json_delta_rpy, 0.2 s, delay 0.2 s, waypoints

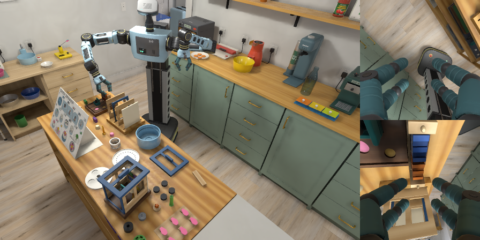R 467 -206 144, 9 51 -86, -91 39 14, 35, tips 18 -26 131, 19 26 131, -19 25 131, -19 -25 131. L 372 365 398, 0 0 -100, 35 -94 0, 33, tips 19 25 131, 19 -25 131, -19 -26 131, -19 26 131. Base. Camera 1753 711 1100, -75 -19 -63, -27 96 4

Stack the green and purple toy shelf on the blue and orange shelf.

{"right": {"position": {"x": 61.3, "y": -46.9, "z": 24.3}, "rotation": {"roll": -21.7, "pitch": -9.7, "yaw": 24.6}, "grip": 1.00, "thumb": {"thumb_x": 0.0, "thumb_y": -40.2, "thumb_z": 0.5}, "index": {"index_x": 0.0, "index_y": 40.4, "index_z": 0.2}, "middle": {"middle_x": 0.0, "middle_y": 40.3, "middle_z": 0.2}, "ring": {"ring_x": 0.0, "ring_y": -40.4, "ring_z": 0.2}}, "left": {"position": {"x": 15.6, "y": -33.4, "z": -43.0}, "rotation": {"roll": 0.1, "pitch": 0.1, "yaw": -5.9}, "index": {"index_x": 0.0, "index_y": -0.1, "index_z": -0.1}, "middle": {"middle_x": 0.0, "middle_y": 0.2, "middle_z": 0.0}, "ring": {"ring_x": 0.0, "ring_y": -0.2, "ring_z": 0.0}}, "base": {"forward": 0.1, "left": 0.0, "turn_left": 0.0}}
